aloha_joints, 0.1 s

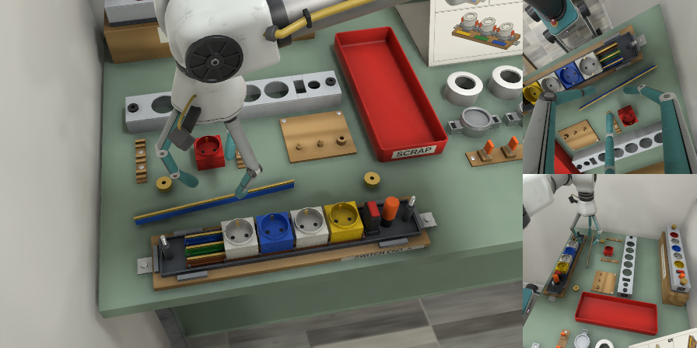R joints 118 13 -101 104 107 -79 59, 542 92 85, 1 0 -100, 88 48 1, 62, tips 0 -38 200, 32 19 200, -32 18 200. Torso joints 242. Camera 125 138 645, 58 -14 -80, -27 -96 -2
[2.054, 0.219, -1.762, 1.812, 1.859, -1.387, 1.038, 0.35, 0.000, -0.038, 0.200, 0.032, 0.019, 0.200, -0.032, 0.018, 0.200, 0.242]

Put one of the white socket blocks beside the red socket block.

[2.090, 0.248, -1.758, 1.985, 1.877, -1.354, 1.231, 0.35, 0.000, -0.038, 0.200, 0.031, 0.018, 0.199, -0.033, 0.018, 0.200, 0.243]
